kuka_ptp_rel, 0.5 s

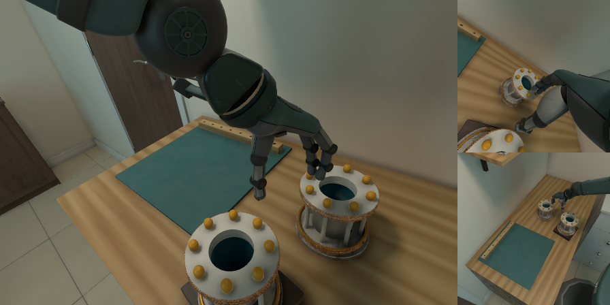R joints 21 24 105 16 -9, 602 -197 194, -6 -8 -100, 97 -24 -4, 79, tips 15 1 125, 21 95 126, 4 95 125. Torso joints 619. Base. Camera 403 -362 425, 44 70 -57, 79 -61 -13

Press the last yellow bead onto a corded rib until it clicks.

PTP_REL {A1 -5.24, A2 3.27, A3 -3.74, A4 4.12, A5 -14.11}
GRIP(79.5)
SET_thumb({thumb_x 0.3, thumb_y -3.6, thumb_z 0.1})
SET_index({index_x -0.1, index_y 1.0, index_z -0.2})
SET_middle({middle_x 0.0, middle_y -0.4, middle_z 0.1})
